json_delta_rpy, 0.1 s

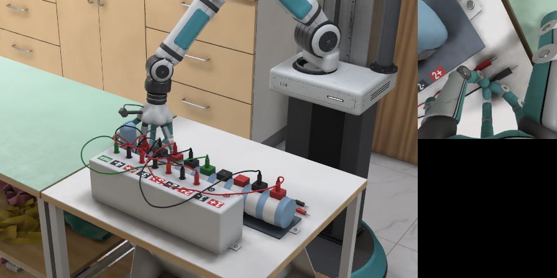R 576 -259 2, 17 0 -98, -98 -5 -17, 2, tips 0 -8 133, 113 -36 129, 6 7 133, -6 7 133, -113 -36 129. Base. Camera 1972 957 1006, -72 -52 -46, -59 81 1

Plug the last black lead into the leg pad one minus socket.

{"arm": {"grip": 0.00, "thumb": {"thumb_x": 0.0, "thumb_y": 1.5, "thumb_z": -0.1}, "middle": {"middle_x": -0.7, "middle_y": -1.3, "middle_z": 0.0}, "ring": {"ring_x": 1.2, "ring_y": -1.2, "ring_z": 1.0}}}
